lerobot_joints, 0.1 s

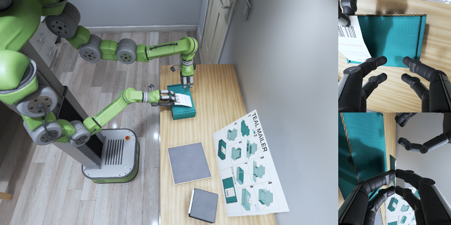R joints -42 -20 31 86 -43 -50 73, 553 42 981, 95 11 -29, 29 3 96, 0, tips 18 -3 146, 18 6 146, -18 5 146, -18 -4 146. L joints -2 23 49 31 52 -126 -34, 628 149 982, 2 -13 -99, -13 98 -13, 28, tips 19 22 146, 18 -22 147, -18 -22 147, -18 22 146. Torso joints 787. Base. Camera 512 -572 1867, 1 51 -86, 100 -3 -1
{"right_j1.pos": -42.3, "right_j2.pos": -20.3, "right_j3.pos": 31.1, "right_j4.pos": 85.7, "right_j5.pos": -43.1, "right_j6.pos": -49.6, "right_j7.pos": 72.5, "right_grip.pos": 0, "right_thumb_x.pos": 18.2, "right_thumb_y.pos": -3.4, "right_thumb_z.pos": 145.6, "right_index_x.pos": 18.4, "right_index_y.pos": 6.5, "right_index_z.pos": 145.5, "right_middle_x.pos": -18.4, "right_middle_y.pos": 5.4, "right_middle_z.pos": 146.4, "right_ring_x.pos": -18.4, "right_ring_y.pos": -4.4, "right_ring_z.pos": 145.8, "left_j1.pos": -1.6, "left_j2.pos": 22.9, "left_j3.pos": 48.7, "left_j4.pos": 31.4, "left_j5.pos": 52.5, "left_j6.pos": -126.5, "left_j7.pos": -34.4, "left_grip.pos": 22, "left_thumb_x.pos": 18.9, "left_thumb_y.pos": 21.9, "left_thumb_z.pos": 146.2, "left_index_x.pos": 18.4, "left_index_y.pos": -22.1, "left_index_z.pos": 146.5, "left_middle_x.pos": -18.4, "left_middle_y.pos": -22.2, "left_middle_z.pos": 146.5, "left_ring_x.pos": -18.4, "left_ring_y.pos": 21.6, "left_ring_z.pos": 146.5, "t1.pos": 786.7, "forward.pos": 0.0, "left.pos": 0.0, "turn_left.pos": 0.0}

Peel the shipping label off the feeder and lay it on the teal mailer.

{"right_j1.pos": -44.8, "right_j2.pos": -16.7, "right_j3.pos": 29.7, "right_j4.pos": 82.3, "right_j5.pos": -44.0, "right_j6.pos": -50.4, "right_j7.pos": 74.8, "right_grip.pos": 0, "right_thumb_x.pos": 18.2, "right_thumb_y.pos": 20.8, "right_thumb_z.pos": 130.3, "right_index_x.pos": 18.4, "right_index_y.pos": -25.9, "right_index_z.pos": 123.3, "right_middle_x.pos": -18.4, "right_middle_y.pos": -31.3, "right_middle_z.pos": 120.1, "right_ring_x.pos": -18.4, "right_ring_y.pos": 28.8, "right_ring_z.pos": 121.8, "left_j1.pos": -1.6, "left_j2.pos": 22.8, "left_j3.pos": 48.7, "left_j4.pos": 31.5, "left_j5.pos": 52.5, "left_j6.pos": -126.4, "left_j7.pos": -34.4, "left_grip.pos": 22, "left_thumb_x.pos": 18.9, "left_thumb_y.pos": 21.4, "left_thumb_z.pos": 146.2, "left_index_x.pos": 18.4, "left_index_y.pos": -21.6, "left_index_z.pos": 146.5, "left_middle_x.pos": -18.4, "left_middle_y.pos": -21.8, "left_middle_z.pos": 146.5, "left_ring_x.pos": -18.4, "left_ring_y.pos": 21.2, "left_ring_z.pos": 146.4, "t1.pos": 786.7, "forward.pos": 0.0, "left.pos": 0.0, "turn_left.pos": 0.0}
